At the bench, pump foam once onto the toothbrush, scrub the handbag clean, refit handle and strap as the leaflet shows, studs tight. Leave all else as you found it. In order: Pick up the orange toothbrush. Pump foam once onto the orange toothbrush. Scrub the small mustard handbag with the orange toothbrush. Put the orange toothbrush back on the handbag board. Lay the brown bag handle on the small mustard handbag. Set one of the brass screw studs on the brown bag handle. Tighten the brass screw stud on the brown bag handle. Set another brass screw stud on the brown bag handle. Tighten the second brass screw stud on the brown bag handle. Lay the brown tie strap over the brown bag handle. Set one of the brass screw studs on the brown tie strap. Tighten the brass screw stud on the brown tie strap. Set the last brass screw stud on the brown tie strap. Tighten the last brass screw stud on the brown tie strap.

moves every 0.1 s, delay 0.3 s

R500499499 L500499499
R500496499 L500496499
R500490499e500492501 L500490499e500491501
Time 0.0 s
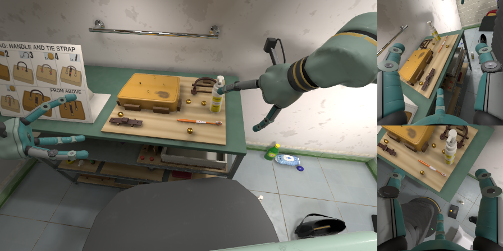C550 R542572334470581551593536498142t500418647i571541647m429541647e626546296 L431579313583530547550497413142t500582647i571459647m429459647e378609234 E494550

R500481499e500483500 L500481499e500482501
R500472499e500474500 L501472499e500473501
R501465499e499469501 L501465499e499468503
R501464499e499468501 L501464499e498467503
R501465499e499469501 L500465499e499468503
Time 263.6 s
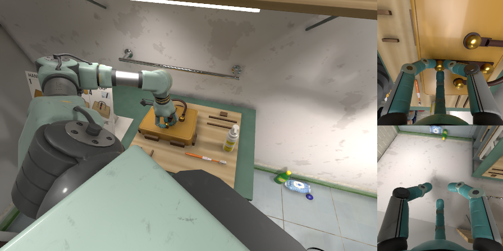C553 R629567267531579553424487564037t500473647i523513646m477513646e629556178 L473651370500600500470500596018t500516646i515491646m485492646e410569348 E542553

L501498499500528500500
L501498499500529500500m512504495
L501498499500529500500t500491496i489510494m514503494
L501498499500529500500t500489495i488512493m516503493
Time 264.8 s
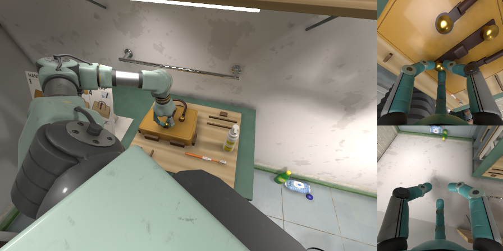C553 R629567267531579553424487564037t500473647i523513646m477513646e629556178 L473651370500600500545500589017t500515646i513487646m485496645e410570348 E542553

Li489520490m518497492
Lt500494498i493508496m508501497
Lt500499500i500499500m499501500
Lt500502500i501498500m496502501
Lt500503500i502498500m496501501
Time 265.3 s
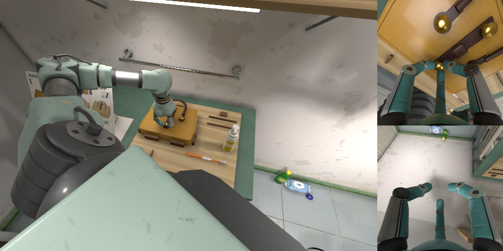C553 R629567267531579553424487564037t500473647i523513646m477513646e629556178 L473650370500600500546500589016t500515646i514488647m488492645e410569348 E542553

Lt500504499i503499499m496500500
L499500499t500504500i504499500m496499500
hold
Lt500502500i502500500m499498500
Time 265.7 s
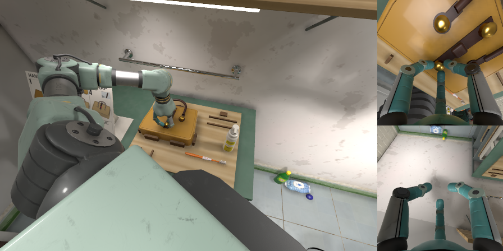C553 R629568267531579553424487564037t500473647i523513646m477513646e629556178 L473651370500600500546500589022t500518646i515485647m483494646e410570348 E542553

L500493499t500502500i502502500m499497500
L500482499501499500500i501503500m500497501
L506477503501492500500i501503500
L515479508501479500500t500501501m500498501
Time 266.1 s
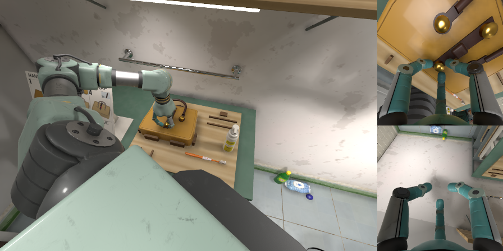C553 R629567267531579553424487564037t500473647i523513646m477513646e629556178 L473651370500600500546500589028t500521646i518485646m480492646e410570348 E542553

L525487513500466500500
L531494517500458501500
L534498518500455501500
L534500518500455500500
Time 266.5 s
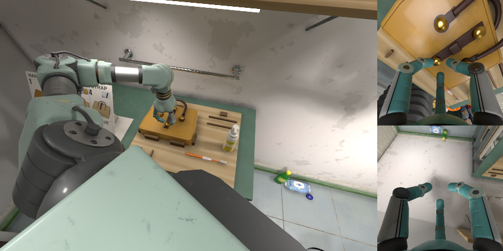C553 R629567267531579553424487564037t500473647i523513646m477513646e629556178 L477645372500600501531499595029t500523647i520488646m480489647e412569349 E542553

L529504515500461500500
L519511510500473500500
L509514504
L503511501501494500500
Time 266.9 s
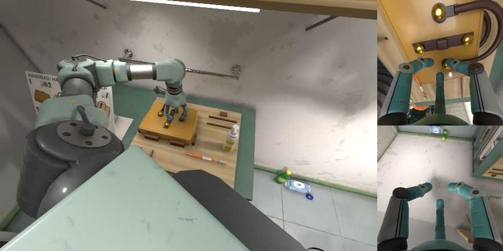C553 R629568267531579553424487564037t500473647i523513646m477513646e629556178 L487645378500600500483500599030t500523647i520488646m480489647e422574353 E542553

hold
hold
hold
hold
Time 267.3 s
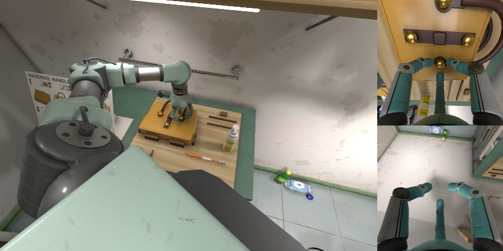C553 R629567267531579553424487564037t500473647i523513646m477513646e628556178 L490649379499600500471500596030t500523647i520488646m480489647e425577354 E542553

L499500499
L499502499500500499500
L499503499
L499504500
L500503499
L500503499
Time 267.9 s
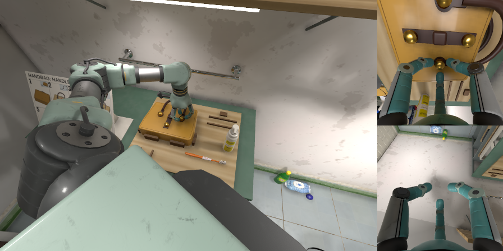C553 R629568267531579553424487564037t500473647i523513646m477513646e628556178 L490649379500600500471500596030t500523647i520488646m480489647e425577354 E542553

hold
hold
hold
hold
